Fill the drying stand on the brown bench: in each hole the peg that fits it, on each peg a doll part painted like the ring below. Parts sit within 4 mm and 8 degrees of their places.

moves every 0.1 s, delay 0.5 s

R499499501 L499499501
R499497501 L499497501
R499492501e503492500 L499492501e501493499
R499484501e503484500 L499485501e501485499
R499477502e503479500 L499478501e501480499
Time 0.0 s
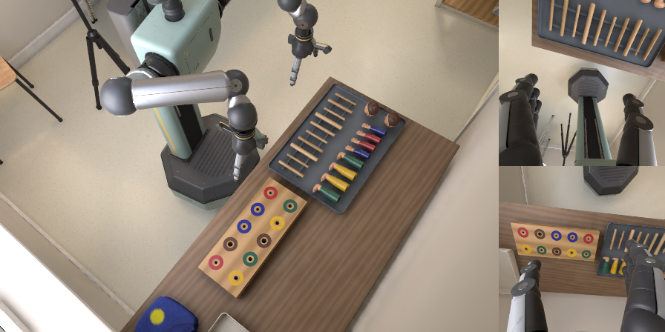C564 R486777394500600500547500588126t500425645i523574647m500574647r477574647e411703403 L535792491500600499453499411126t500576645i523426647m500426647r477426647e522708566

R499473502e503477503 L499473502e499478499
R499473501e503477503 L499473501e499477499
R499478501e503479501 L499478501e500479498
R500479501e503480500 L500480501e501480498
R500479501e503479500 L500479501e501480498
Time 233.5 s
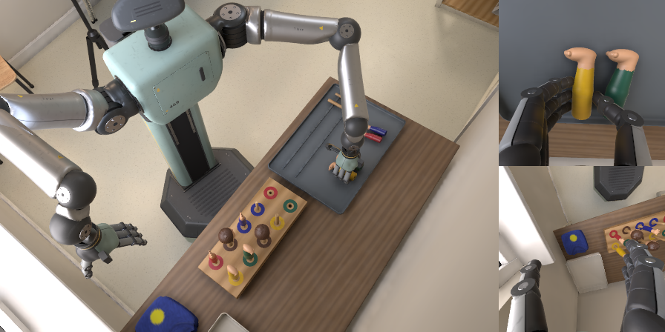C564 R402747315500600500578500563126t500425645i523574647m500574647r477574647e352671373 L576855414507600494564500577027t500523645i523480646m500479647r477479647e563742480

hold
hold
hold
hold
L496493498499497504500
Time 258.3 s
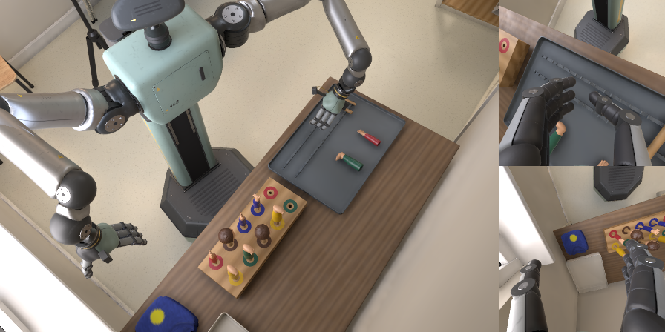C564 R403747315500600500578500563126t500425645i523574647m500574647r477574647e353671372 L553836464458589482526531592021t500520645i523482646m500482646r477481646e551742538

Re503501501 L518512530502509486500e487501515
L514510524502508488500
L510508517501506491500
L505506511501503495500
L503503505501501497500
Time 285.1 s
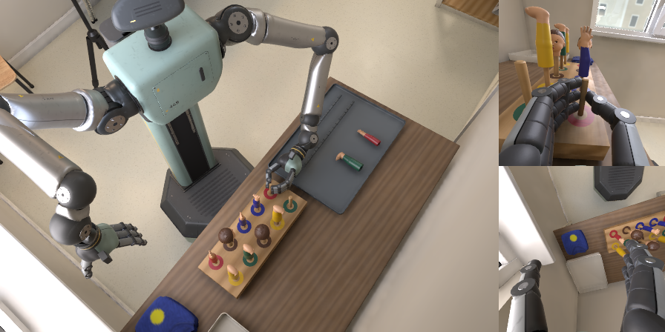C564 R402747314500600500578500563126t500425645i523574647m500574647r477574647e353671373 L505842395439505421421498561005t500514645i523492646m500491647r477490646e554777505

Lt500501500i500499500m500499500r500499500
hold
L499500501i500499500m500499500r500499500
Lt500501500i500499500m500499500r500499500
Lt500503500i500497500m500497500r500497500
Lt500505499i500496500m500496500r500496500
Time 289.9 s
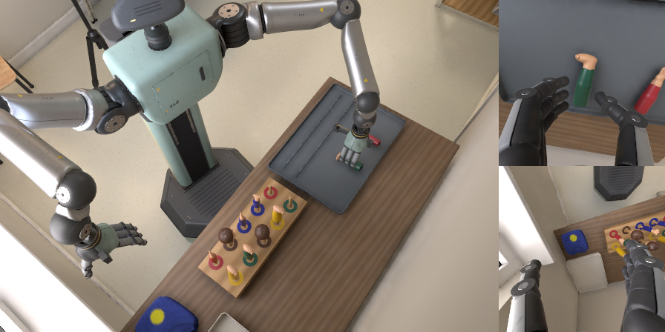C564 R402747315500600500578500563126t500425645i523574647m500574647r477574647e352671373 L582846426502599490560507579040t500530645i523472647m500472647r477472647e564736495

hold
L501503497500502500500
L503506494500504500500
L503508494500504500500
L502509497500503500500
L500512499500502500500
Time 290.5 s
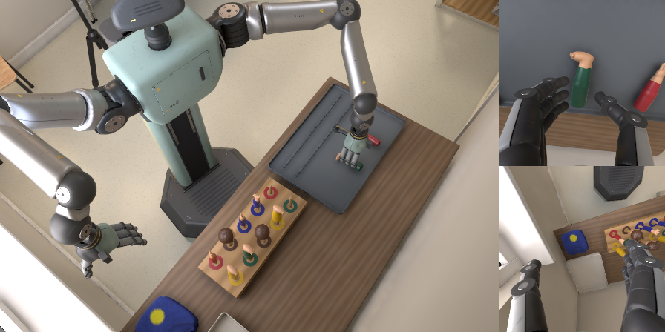C564 R402747315500600500578500563126t500425645i523574647m500574647r477574647e352671373 L582847426504599490562505578040t500530645i523472647m500472647r477472647e564736495

L499513500
L499510501
L499506501
hold
hold
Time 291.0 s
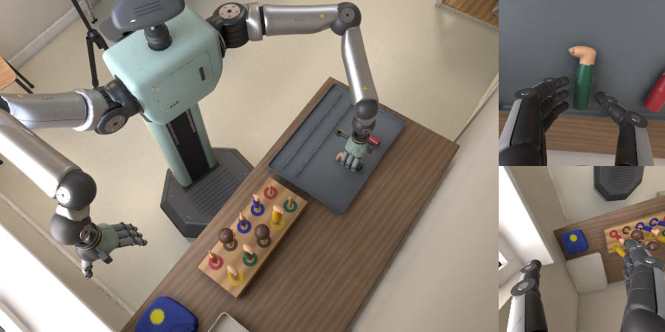C564 R402747315500600500578500563126t500425645i523574647m500574647r477574647e352671373 L584853424503599490567505575040t500530645i523472647m500472647r477472647e564739490

Lt500498500i500502500m500502500r500502500
Lt500494500i500505500m500505500r500505500
hold
Lt500494500i500505500m500505500r500505500
Lt500494500i500505500m500505500r500505500
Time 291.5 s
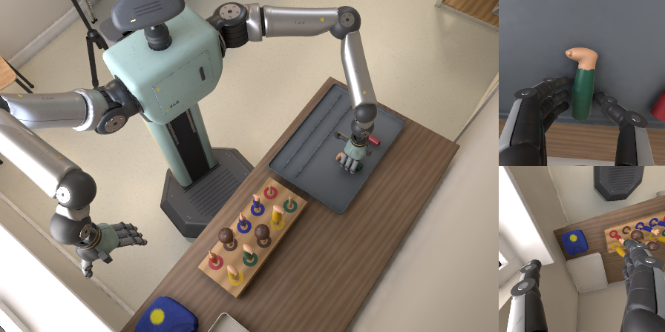C564 R402747315500600500578500563126t500425645i523574647m500574647r477574647e352671373 L583856424504599490566505575040t500530645i523472647m500472647r477472647e564741490

Lt500499500i500505500m500505500r500505500
Li500505500m500500499r500500499
Lt500495498i500501499m500502499r500502499
Lt500489497i500502499m500503499r500504499
Lt500484494i500504498m500507498r500507498
Lt500484495i500507498m500508498r500508498
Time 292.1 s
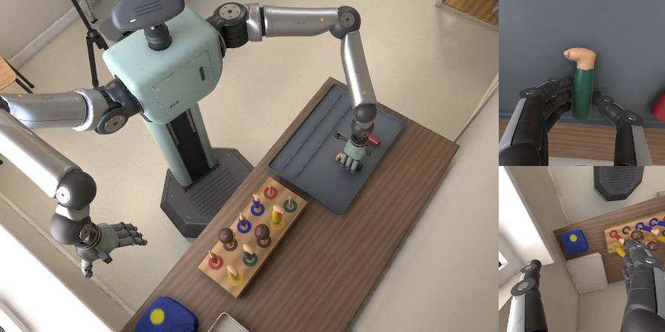C564 R402747315500600500578500563126t500425645i523574647m500574647r477574647e352671373 L583856424504599490566505575029t500524646i523479647m500478647r477478647e564741490

L499496500r500509498
L499492500
L500487500
L500484501
L500488501
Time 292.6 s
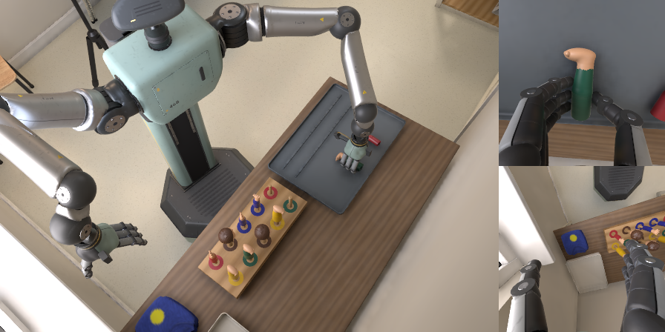C564 R402747315500600500578500563126t500425645i523574647m500574647r477574647e352671373 L583856424504599490566505575027t500522645i523479647m500478646r477478647e564741490

hold
hold
hold
hold
L496493498499497505500
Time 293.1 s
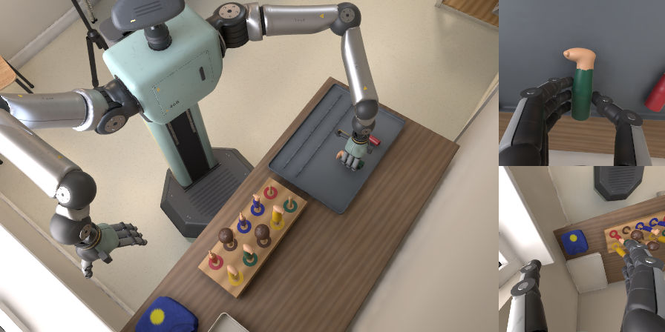C564 R402747315500600500578500563126t500425645i523574647m500574647r477574647e352671373 L583850424504599490566505575027t500522645i523479647m500478646r477478647e564738492

L493488496499494510500
L490484493499492513500
L487482490498490515500e500496493
L484482489498490516500
L483483489498490516500
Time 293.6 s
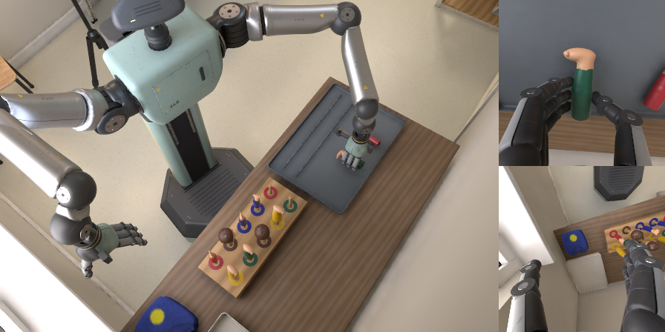C564 R403747315500600500578500563126t500425645i523574647m500574647r477574647e352671373 L583850423501599490565507576027t500522645i523479647m500478646r477478647e564738491

L483485489499490516500
L482486489499490516500
L482486488498490516500
L482487488498490516500
L481488489498490516500
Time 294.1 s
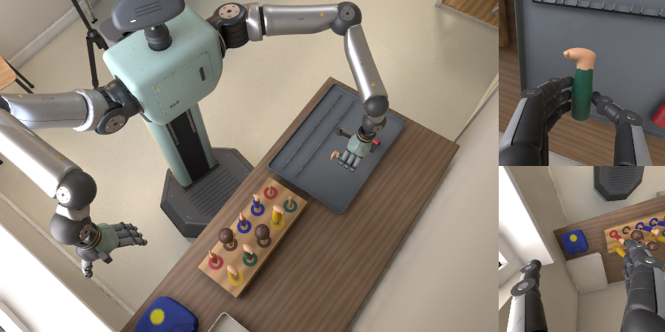C564 R402747315500600500578500563126t500425645i523574647m500574647r477574647e353671373 L575841418476596485546525585027t500522645i523479646m500478646r477478647e564737490

L480488488498489516500
L481489489498490516500
L480488489498490516500
L480488488498490516500
L479489488498490516500
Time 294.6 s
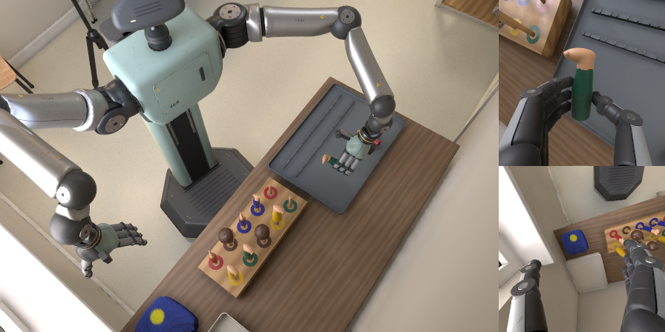C564 R402747315500600500578500563126t500425645i523574647m500574647r477574647e352671373 L564833411450583475517537591027t500522645i523479646m500478646r477478647e564740489

L480490489498490516500
L480490489497490516500
L479490489497489516500e498515515
L479491488498489516500
L479491488498490516500
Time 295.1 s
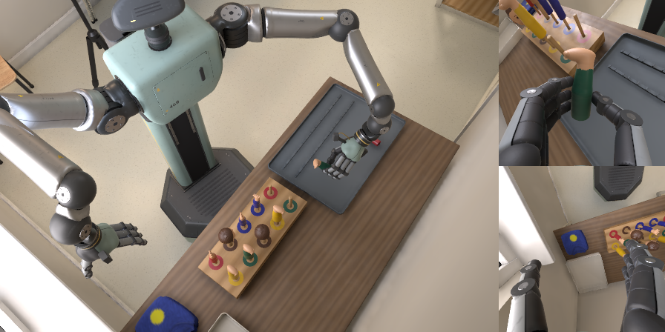C564 R402747315500600500578500563126t500425645i523574647m500574647r477574647e352671373 L554827405435567464490540591027t500522645i523479646m500478646r477478647e564747492

L478492488498490516500
L478492487498489516500
L478492487497489516500
L479492487497490515500
L478494487498490516500
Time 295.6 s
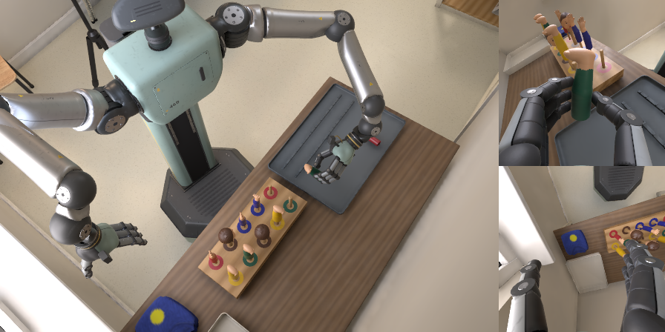C564 R402747315500600500578500563126t500425645i523574647m500574647r477574647e353671373 L541822397426542447459534585027t500522645i523479646m500478646r477478647e562755500

L478496486498489516500
L479497485498489516500
L482499486498490515500
L485501487498491513500
L489502491498493510500
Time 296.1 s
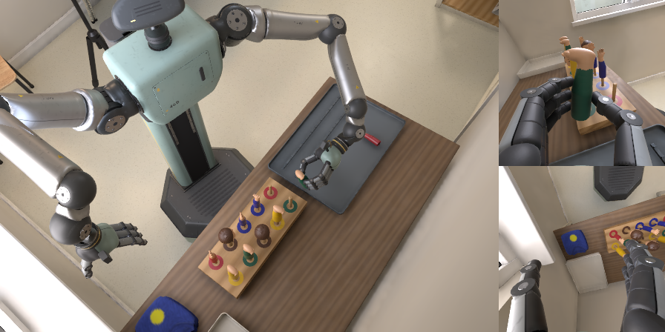C564 R402747315500600500578500563126t500425645i523574647m500574647r477574647e353671373 L529818390429519433435520574027t500522645i523479646m500478646r477478647e558767508

L493502494498495507500
L496501497
L498500499500499501500
Lt500487496r500509497
L499500501
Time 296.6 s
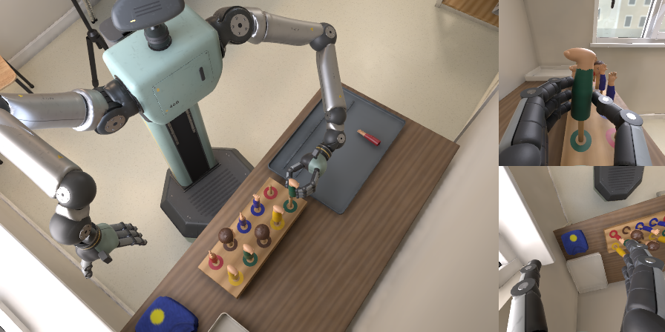C564 R402747315500600500578500563126t500425645i523574647m500574647r477574647e353671373 L522818383437502422422505563027t500522645i523479646m500478646r477478647e551779510

hold
hold
hold
L500501501
L500503501
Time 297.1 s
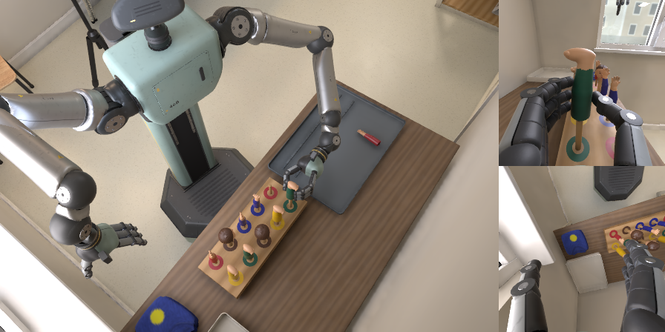C564 R402747315500600500578500563126t500425645i523574647m500574647r477574647e353671373 L521818382439499421421503561027t500522645i523480646m500478646r477478647e550781510

L500504501
L500505501
L499505501
L499503501
L499501501
L499501501
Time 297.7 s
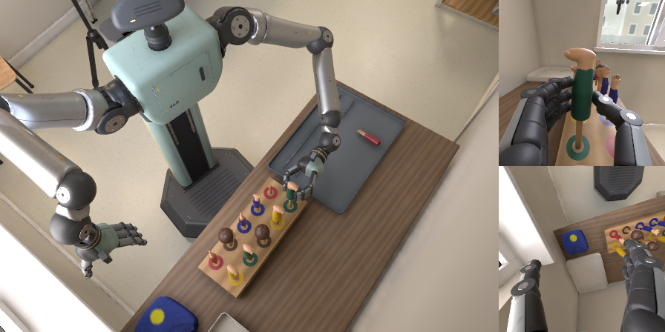C564 R402747315500600500578500563126t500425645i523574647m500574647r477574647e353671373 L521820382439500421421503561027t500522645i523480646m500478646r477478647e550782510

L499501501
L499501501
L500502501
L500503501
L499504501
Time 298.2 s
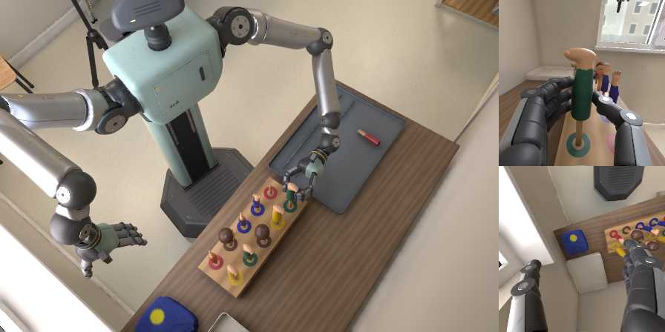C564 R402747315500600500578500563126t500425645i523574647m500574647r477574647e353671373 L521822382439500421421503561027t500522645i523480646m500478646r477478647e550783509

L499505501
L499505501e501500495
L499505501
L500505501
L499505501
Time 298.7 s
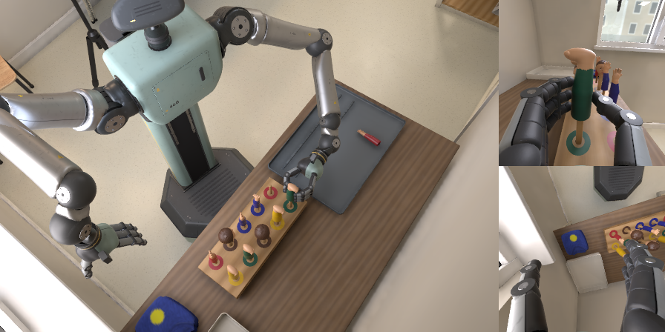C564 R402747315500600500578500563126t500425645i523574647m500574647r477574647e353671373 L521824382439500421421503561027t500522645i523480646m500478646r477478647e549784509

L499505501
L499505501
L499504501
hold
hold
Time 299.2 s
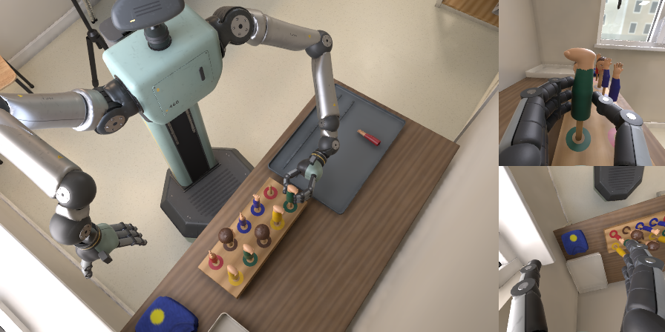C564 R402747315500600500578500563126t500425645i523574647m500574647r477574647e353671373 L521827382439500421421503561027t500522645i523480646m500478646r477478647e549784508

hold
Lt500488496m500507498
Lt500495498i500503499m500503499r500504499
Lt500501500i500499500m500499500r500499500
hold
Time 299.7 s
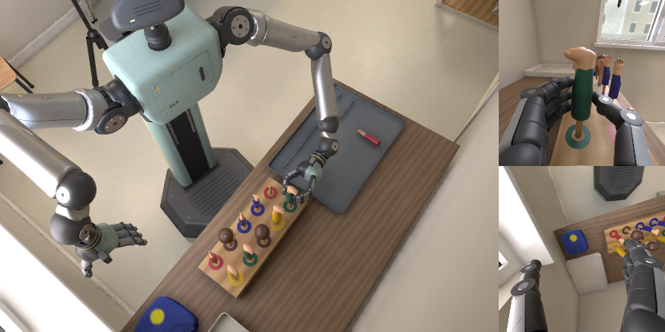C564 R402747315500600500578500563126t500425645i523574647m500574647r477574647e353671373 L521829382439500421421503561028t500523645i523480646m500478646r477478647e549785507

Li500499500m500499500r500499500
Lt500501500i500499500m500499500r500499500
Lt500502500i500498500m500498500r500498500
Lt500506500i500494500m500494500r500494500
Lt500507500i500493500
Lt500505500i500495500m500496500r500496500
Lm500499500r500499500
hold
Li500499500
L502499503t500501500i500498500m500499500r500499500
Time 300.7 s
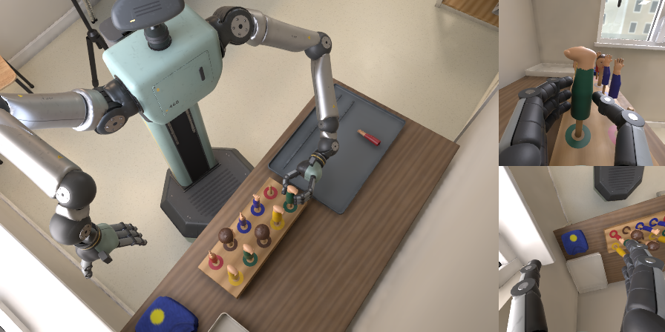C564 R402747315500600500578500563126t500425645i523574647m500574647r477574647e353671373 L521829382439500421421503561038t500528645i523474647m500472647r477472647e549785507

L504499506500501498500
L508499511500504494500t500501500
L512498516500507490500m500499500
L518497521501508487500
L521496524502510485500t500499500i500501500m500501500r500501500
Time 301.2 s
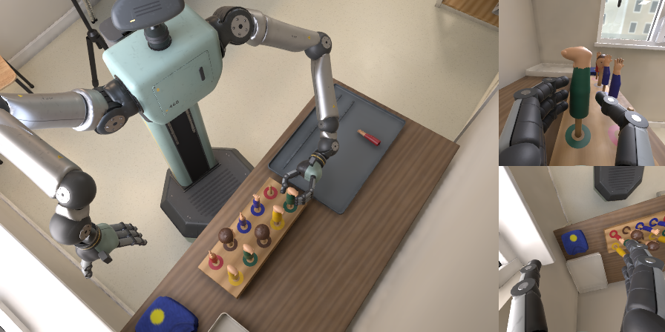C564 R402747315500600500578500563126t500425645i523574647m500574647r477574647e353671373 L521829383439500421421503561042t500531645i523471647m500471647r477471647e549785507

L523496525502511484500t500495500i500505500m500505500r500505500
L523497524501511484500r500506500
L524497524501511483500t500495500i500505500m500505500
L524498523502510483500t500496499i500502499m500502499r500502499
L524498523502510484500t500499500i500501500m500501500r500501500
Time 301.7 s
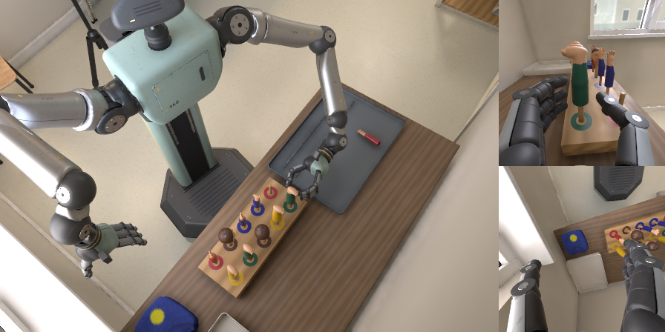C564 R402747315500600500578500563126t500425645i523574647m500574647r477574647e353671373 L528828390432511427429515569044t500532645i523470647m500470647r477470647e554774509

L523499523502511484500i500501500
L524499522502511483500t500499500m500501500
L524500522502511484500t500499500m500501500e506474486
L524501522502511484500e507475485
L524502522501511483500
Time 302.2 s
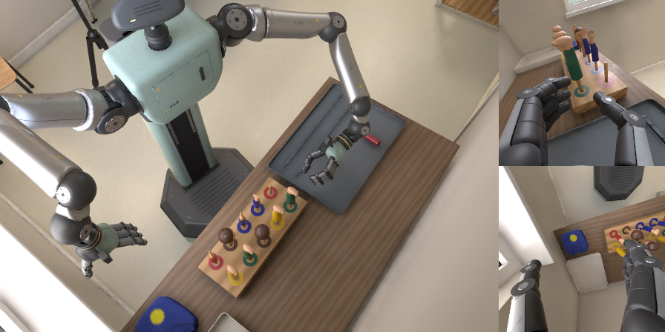C564 R403747315500600500578500563126t500425645i523574647m500574647r477574647e353671373 L542828403426534441450532581033t500526645i523475646m500475646r477476646e560759507

L523503521501511483500
L524503522502511483500
L524504521502510484500
L523504521502510484500
L523506521502511483500
